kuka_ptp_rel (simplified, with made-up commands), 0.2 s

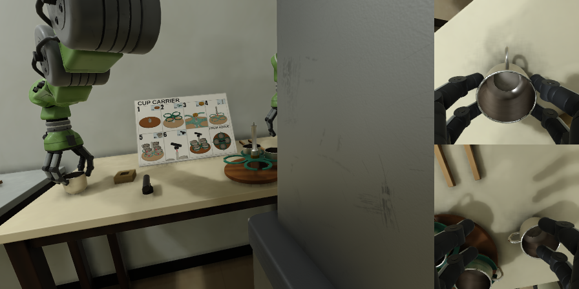R joints 4 -6 62 50 130 135 -130, 527 -229 909, 0 0 -100, -24 -97 0, 71, tips 19 -44 146, 18 44 147, -18 44 147, -18 -44 147. L joints 35 25 43 20 147 105 -106, 524 511 853, 0 0 -100, 80 -60 0, 50, tips 19 33 146, 18 -33 147, -18 -34 147, -18 33 147. Torso joints 757. Base. Camera -164 175 1080, 95 -19 -26, -22 -97 -8

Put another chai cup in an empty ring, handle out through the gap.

R: GRIP(71.9)
L: GRIP(33.7)
L: SET_thumb({thumb_x 0.0, thumb_y -8.6, thumb_z -1.8})
L: SET_index({index_x 0.0, index_y 14.3, index_z -2.8})
L: SET_middle({middle_x 0.0, middle_y 14.2, middle_z -2.8})
L: SET_ring({ring_x 0.0, ring_y -13.5, ring_z -2.8})
